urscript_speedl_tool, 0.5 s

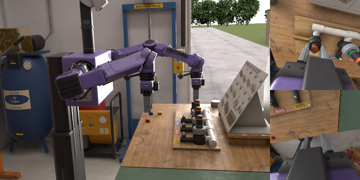R 41 370 1214, 0 100 0, -15 0 -99, 39. L 326 452 1634, 0 100 1, -16 1 -99, 38. Base. Camera 553, -1 23 97, 100 4 0

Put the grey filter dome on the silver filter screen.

speedl(in_tool([0.000, 0.000, 0.000, 0.00, 0.00, 0.00]), a=5) # right
rq_move(149) # right
speedl(in_tool([0.065, -0.103, -0.063, 0.00, 0.24, 0.00]), a=5) # left
rq_move(31) # left
set_base([0.000, 0.000, 0.000])
